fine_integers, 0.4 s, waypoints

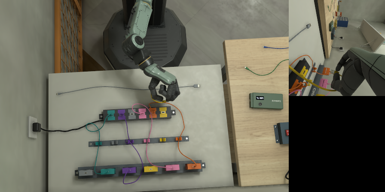R 593 44 1004, 87 -4 -49, 16 96 22, 2, tips 22 40 129, 25 68 131, 8 55 75, -14 52 67. Base. Camera 818 -55 2269, -20 1 -98, 5 100 0
59308,4373,100380,3079,20625,1302,229,2245,4002,12859,2459,6830,13089,832,5454,7531,-1384,5207,6724,0,0,0

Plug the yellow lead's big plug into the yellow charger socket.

61476,4633,93938,509,19419,593,0,2227,4497,12677,2541,6321,12874,831,5355,7650,-1384,5107,6824,-1,0,1
